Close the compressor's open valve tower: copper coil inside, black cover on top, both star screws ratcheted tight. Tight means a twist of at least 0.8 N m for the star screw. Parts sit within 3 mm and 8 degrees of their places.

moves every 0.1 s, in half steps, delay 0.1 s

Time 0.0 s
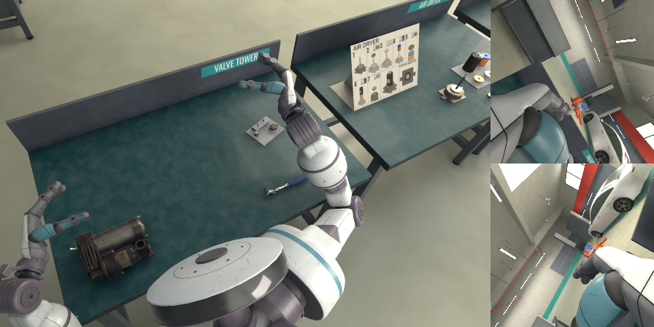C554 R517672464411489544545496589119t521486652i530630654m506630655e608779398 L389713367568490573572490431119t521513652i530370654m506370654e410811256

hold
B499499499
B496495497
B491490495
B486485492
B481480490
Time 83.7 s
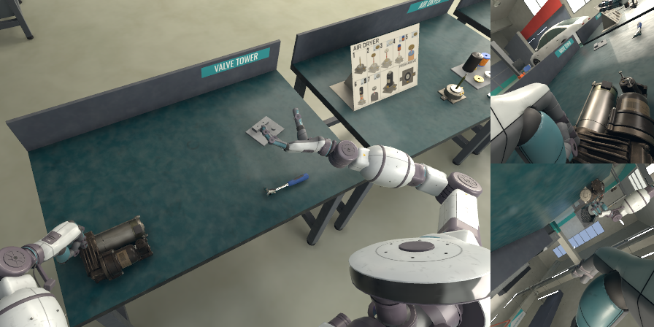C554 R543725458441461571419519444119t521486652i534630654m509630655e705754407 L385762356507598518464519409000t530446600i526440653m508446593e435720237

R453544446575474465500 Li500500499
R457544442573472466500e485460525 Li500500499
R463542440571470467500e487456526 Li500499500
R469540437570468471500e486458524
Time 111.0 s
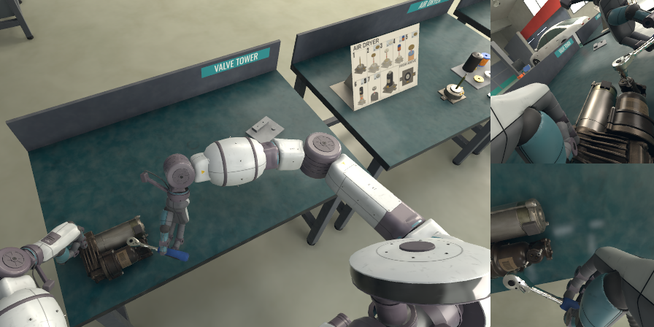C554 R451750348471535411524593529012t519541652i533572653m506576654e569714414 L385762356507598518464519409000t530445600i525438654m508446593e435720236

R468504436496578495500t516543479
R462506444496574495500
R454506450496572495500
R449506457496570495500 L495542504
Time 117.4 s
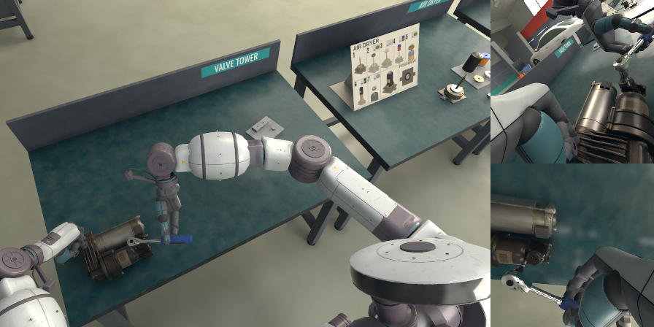C554 R453750357505536407513592536012t520541652i533572653m511576654e559708405 L385762356507598518464519409000t530445600i525438654m508446593e435720236

R489504429497580497500e566486549
R477506431497580497500e541466528
R468506436497580497500e523450512
R462506444497576497500e496438493
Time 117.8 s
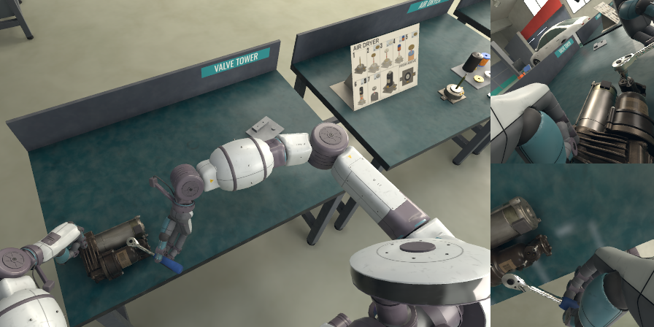C554 R449750342453535419530593523012t521541652i533572653m511576654e573705417 L385762355507598518464519409000t530445600i525437655m508446593e435720236

R454506453497572497500e477424475
R450508458497568497500e460414458
R447508466499566498500t515544477i497480491
R444508473499564498500e446436441
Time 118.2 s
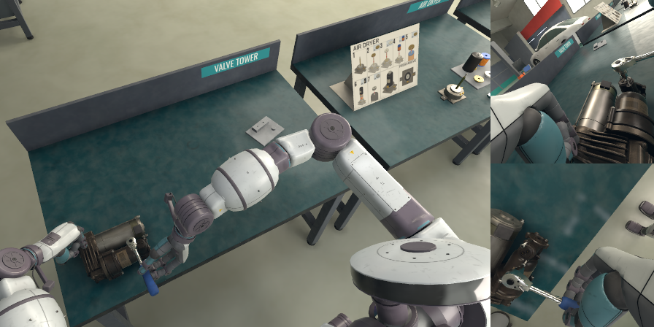C554 R439750332419535453537593504012t521541652i533572653m511576654e569689412 L385762355507598518464519409000t530445600i525437654m508446593e435720236

R442508480497562497500e439488444 L495544504
R442510486497560497500e437526451 L495544504
R444508494497556497500e439544451 Li499493501e502508499
Re469562484
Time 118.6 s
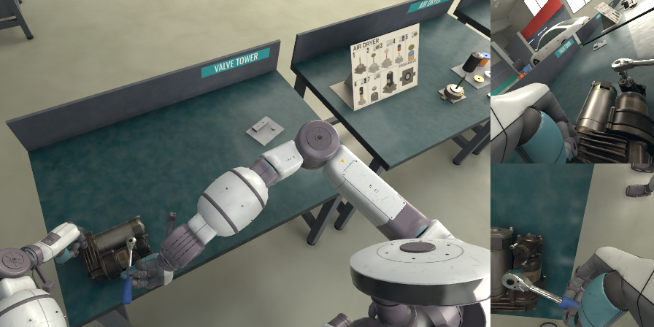C554 R428750328407535492536593488012t521541652i533572653m511576654e557683400 L385762355507598518464520409000t530445600i525437655m508446593e435720236

R503508510497492500500e514586533
R536508519497458500500e552590566
R550508529497440500500 L497542505i499494501
R552508538497432500500
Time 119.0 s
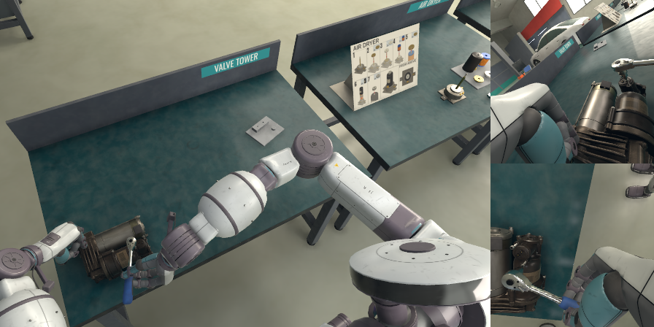C554 R432750329408535481537593492012t521542652i533572653m511576654e557698403 L385762355507598518464520409000t530445600i525437654m508446593e435720236

R550508545497430500500e567540556
R545510551499430498500e555542542
R537508558499430498500e543550530
R531508563497428497500
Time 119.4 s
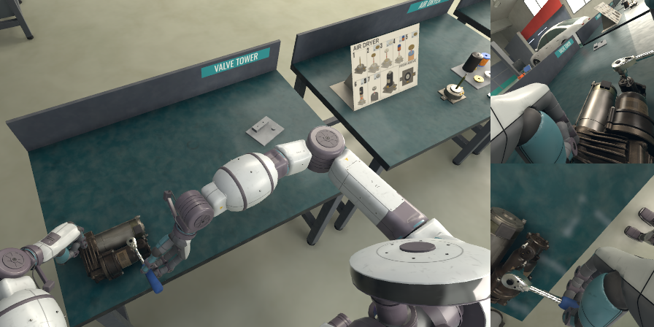C554 R444750335429535439536593512012t521542652i533572653m511576654e570707415 L385762355507598518464520409000t530445600i525437654m508446593e435720236

R524508571497424497500
R517510577499420498500
R506510580499420498500
R493510580499420498500
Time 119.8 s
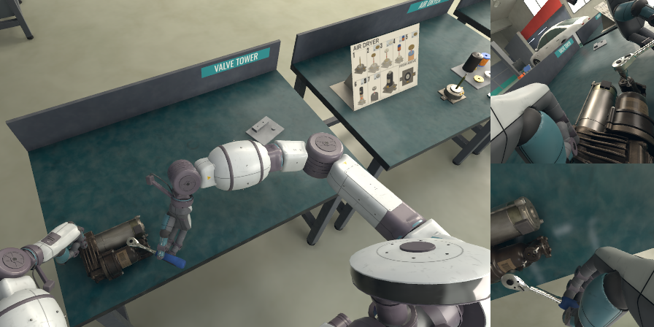C554 R452750348473536411524592529012t521542652i533572653m511576654e572716415 L385762355507598518464519409000t530445600i525437654m508446593e435720236

R484510575499424498500e412474430
R478510565500434497500e407464418
R480506539500460497500e438474440
R493508498500504497500t516544477m496479489e503496503
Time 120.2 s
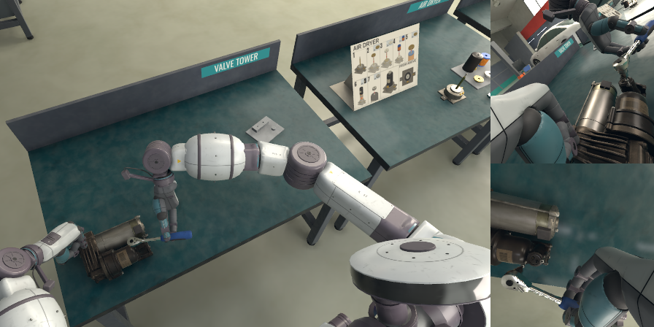C554 R452750362520535409507593537012t521542652i533572653m511576654e556712402 L385762355507598518464519409000t530445600i525437654m508446593e435720236

R503508466500542497500
R505508447500566497500 L497542505
R500508433500578497500
R490506428497582497500
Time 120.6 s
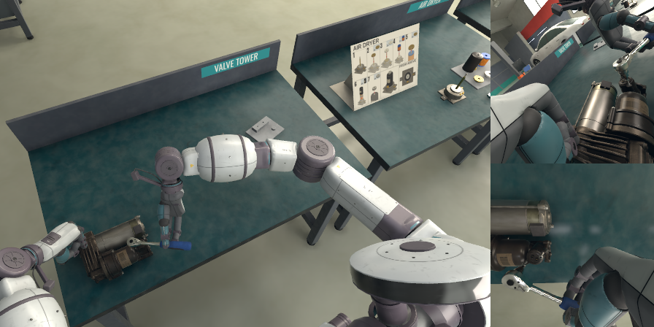C554 R453750353491535407518593533012t521541652i533572653m509576654e563713409 L385762356507598518464519409000t530445600i525438654m508446593e435720236

R479506430497582497500
R468508436497580497500e519462513
R462508444497576497500e495446497
R455506451496572495500e474438480
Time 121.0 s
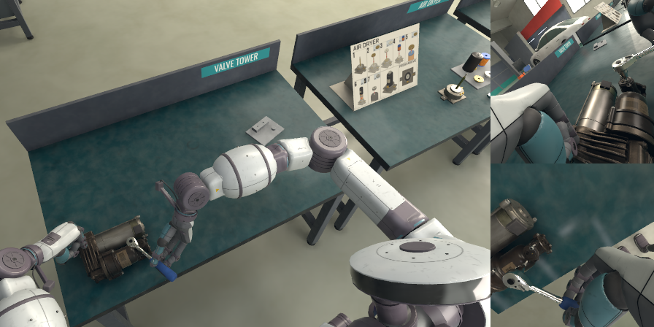C554 R447750338440535428532593518012t521541652i533572653m509576654e574710417 L385762355507598518464519409000t530445600i525437654m508446593e435720236

R450508458496570495500e455430464 L494544502
R445510465497568497500
R440510471497568497500e435456442
R435508478496568495500e431504441 L495544504
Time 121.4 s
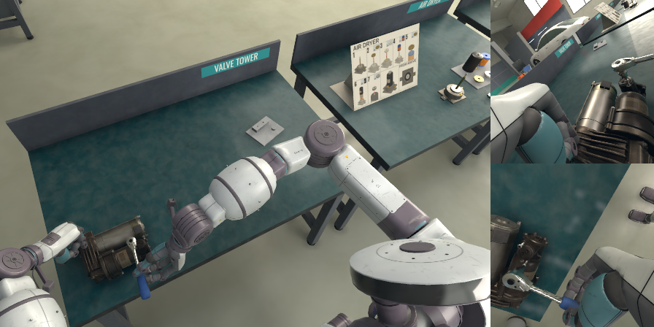C554 R436750331413534465536593499012t521541652i533572653m509576654e566695411 L385762355507598518464520409000t530445600i525437654m508446593e435720236

R439508485496562495500e431530441
R451508494496550498500e445518449
R487510503497512500500
R521508513497472500500i497481492m498478489
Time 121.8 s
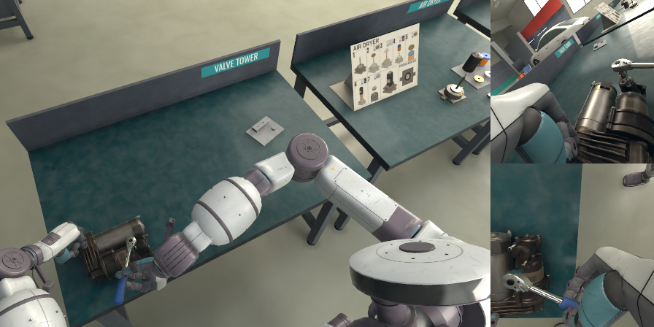C554 R426750329406534501534593485012t521542652i533572653m509576654e552697398 L385762355507598518464520409000t530445600i525437654m508446593e435720236

R546508524496446498500 L497542505
R553506534496434498500
R552510538497430497500
R544510544497432497500e559542547
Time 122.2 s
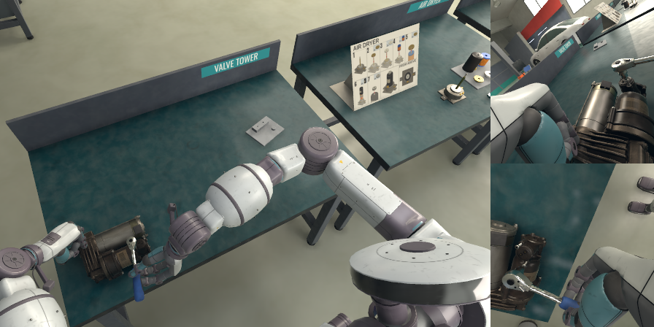C554 R436750331413535464537593500012t521541652i533572653m509576654e563702409 L385762355507598518464520409000t530445600i525438654m508446593e435720236

R539510551496432498500e546542534
R534508557496432498500
R529510564497428497500
R523510572497422497500
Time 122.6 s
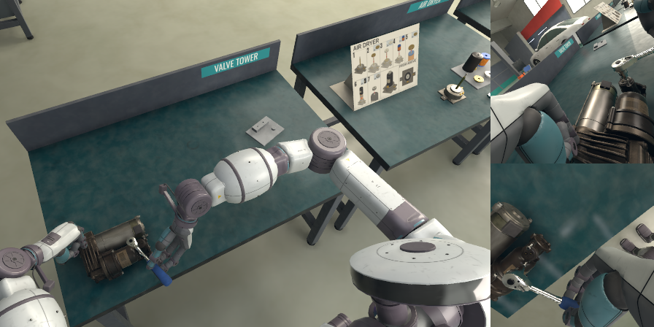C554 R447750339441535427533593518012t521541652i533572653m509576654e573711417 L385762355507598518464519409000t530445600i525438654m508446593e435720236

R514510577497420497500
R502510578497420497500
R489510579499420496500
R482510569499428496500e409468424
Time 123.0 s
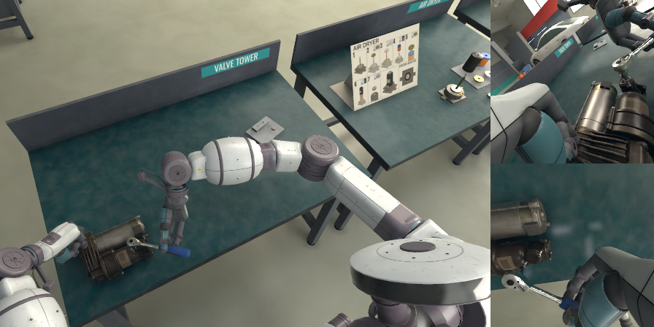C554 R453750354491535407518593533012t521542652i533572653m509577654e568716413 L385762356507598518464519409000t530445600i525438654m508446593e435720236

R479510556500440497500e411464420 Li498492501
R486506524500476497500e461484462
R500508484500520497500e527504527
R509510457500554497500e571514568
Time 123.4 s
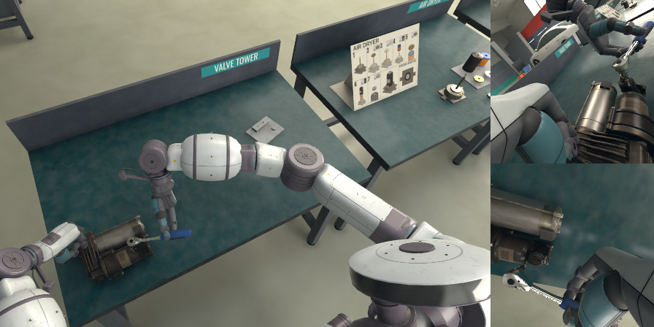C554 R452750361519535408507593537012t521542652i532572653m509576654e553711400 L385762355507598518464520409000t530445600i525437654m508446593e435720237

R506510441500572497500e582514572
R495506431497580497500e578506560
R484506427497582497500e557490541
R473506432496582495500e532474523 Li498492501
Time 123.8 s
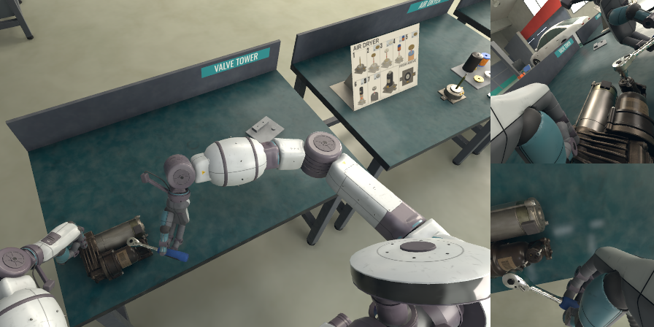C554 R451750347471535411524593529012t521542652i533572653m509576654e570713414 L385762355507598518464519409000t530446600i525438654m508446593e435720236

R466508440496578495500 Li498492501
R458508446496574495500
R452506454496570495500 L494544502
R446508459497570497500
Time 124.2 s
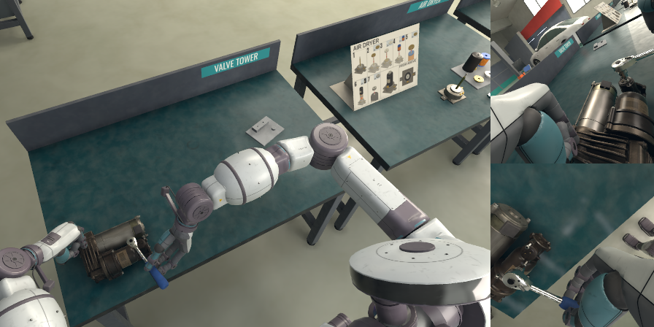C554 R443750335428534440535593511012t521542652i533572653m509576654e573705416 L385762355507598518464519409000t530446600i525437654m508446593e435720236

R444510466499568496500
R440510474496568495500e435472442
R438510481496566495500e433524444 L495544504
R441510488496560498500e432540442
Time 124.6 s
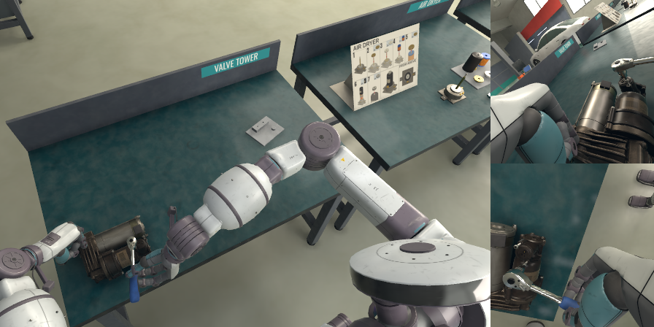C554 R431750329408534481536593492012t521542652i533572653m509577654e561692406 L385762355507598518464520409000t530445600i525437655m508446593e435720237

R462506498496536498500e459546466
R501508507496494498500e510550515
R535506518496458498500e547546552 Li499493501
R553508527496438498500e573546570 L497542505
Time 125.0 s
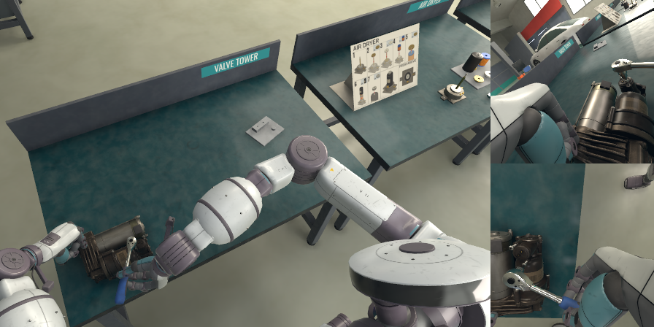C554 R428750329407535493536593488012t521542652i533572653m509577654e553701400 L385762355507598518464520409000t530445600i525437655m508446593e435720236

R555510535496430498500e576536567
R551510543497428500500e568534555
R546510550497428500500
R540508558496426498500
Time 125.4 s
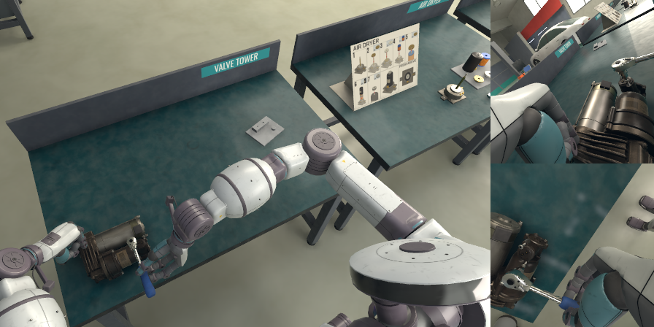C554 R441750333422535449537593507012t521542652i533572653m509577654e568708413 L385762355507598518464520409000t530445600i525437654m508446593e435720236

R532510564497424497500
R524510571497422497500
R515508575497422497500
R505510579497422497500
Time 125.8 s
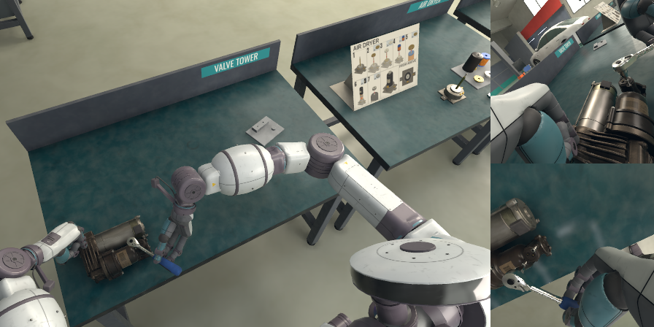C554 R450750345461536415528592526012t521542652i533572653m509577654e573717416 L385762355507598518464519409000t530445600i525437654m508446593e435720236

R495510576497424497500
R485510570499428496500e417464433
R480510561500436497500t515544478m499477488e411438426
R478506546500450497500e421440425
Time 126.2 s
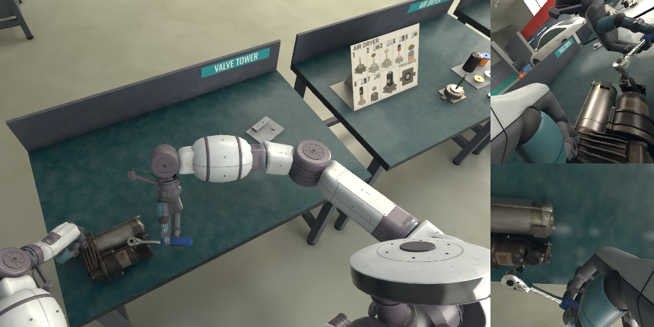C554 R453751359511535407511593536012t521541652i533572653m509577654e560715407 L385762356507598518464519409000t530445600i525438654m508446593e435720236

R484506528500472497500e455466451
R489506512
hold
hold
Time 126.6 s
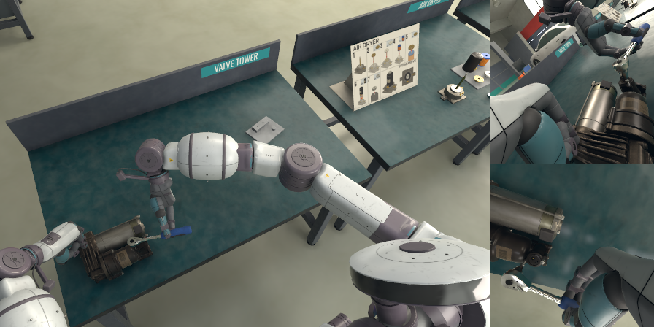C554 R452750364527535410505593537012t522541652i533572653m513576654e551707397 L385762355507598518464519409000t530445600i525438654m508446593e435720236

R499508483499522498500
R504508463499544498500 Li498492501
R507510448500564500500
R500506433500576497500
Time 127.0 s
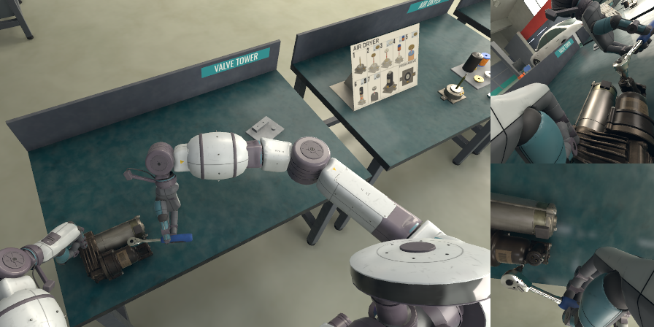C554 R453751358508535407512593536012t521541652i533572653m513576654e558708405 L385762356507598518464519409000t530445600i525438654m508446593e435720236

R490504428497580497500e569486552
R479506430497580497500e551468533 Li498491502
R467506434497582497500e524454514
R460506442497578497500t515544477i497482492e503442497 L495544504
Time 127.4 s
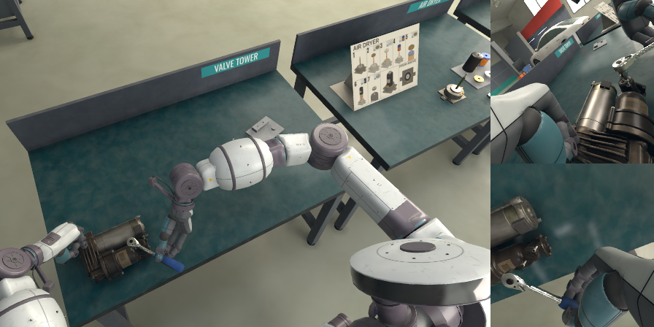C554 R450750342455535418530593523012t522541652i533572653m513576654e573705416 L385762355507598518464519409000t530445600i525437655m508446593e435720236

R455508451499570498500e479426478
R450510458499568498500e463414461 Li499493501
R447508466497566497500e453410448
R444508473497564497500e447434442
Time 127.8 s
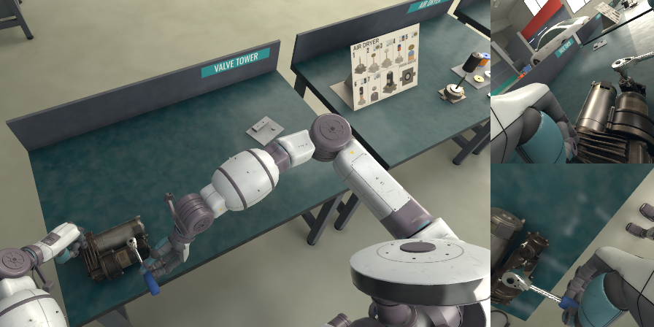C554 R440751332420535451537593505012t522542652i532572653m513576654e570690412 L385762355507598518464520409000t530445600i525437655m508446593e435720236

R444508482497562497500e440476443 L495544504
R443512487497560497500e437516448
R442510493497558497500e441542453 Li499493501
R457506501496540498500e457562473 Li499493501
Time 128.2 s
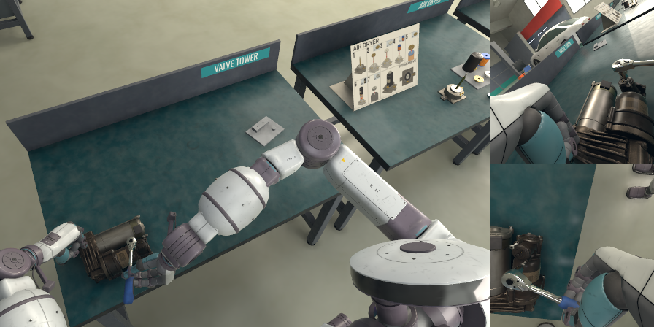C554 R429750328407535490536593489012t522542652i532572653m513576654e557683400 L385762355507598518464520409000t530445600i525437655m508446593e435720236

R496508508497500500500e502584522 Li499493501
R532508520497462500500e545590561
R553508529496440498500e569576575
R552508538497434500500i498482493m494477488e575558570 Li499494501
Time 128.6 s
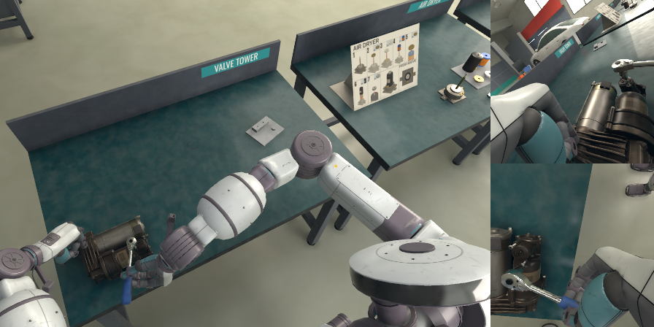C554 R431750329408535483537593492012t522542652i532573653m513576654e556698402 L385762355507598518464520409000t530445600i525437654m508446593e435720236

R548510543497432500500e568540558 L495542504
R545512551499430498500e558544546
R538508556497430497500e544552531 L495544504
R534510563497428497500e528554518
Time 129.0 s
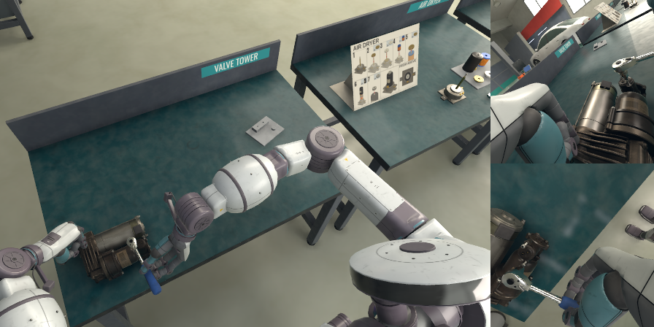C554 R443750335427535441536593511012t522542652i532573654m510576654e570707415 L385762355507598518464520409000t530445600i525437654m508446593e435720236

R527510571496424498500e509544505
R518510579496420498500 Li499493501
R506510580497420497500
R495512579500420497500
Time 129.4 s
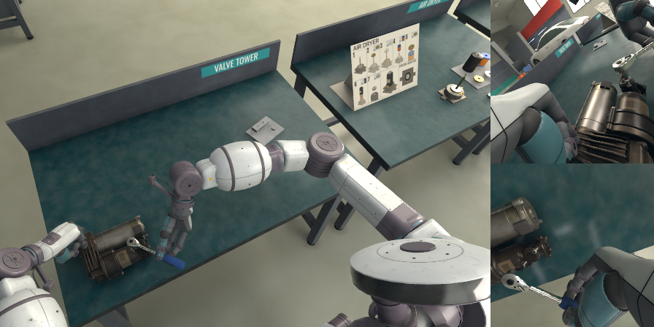C554 R452750347470535411525593528012t521542652i532573654m510576654e572715416 L385762356507598518464519409000t530445600i525438654m508446593e435720236

R485512577500422497500 Li499492501
R479510566497432497500e410468421
R478508546499452496500
R489506509500494497500
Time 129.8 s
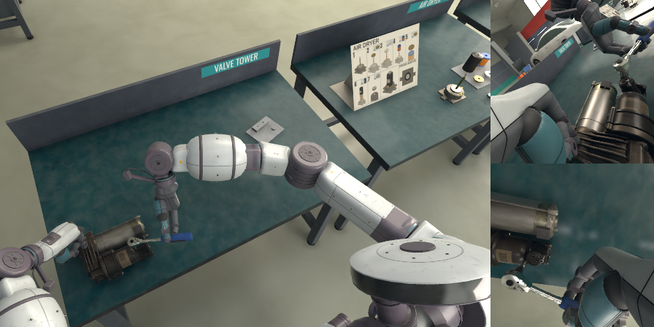C554 R452750361519535408508593536012t521542652i532572654m510577654e557713403 L385762356507598518464519409000t530445600i525438654m508446593e435720237

R503510472500534497500
R506510451500562497500
R501508435500576497500
R490506428497582497500e570498554
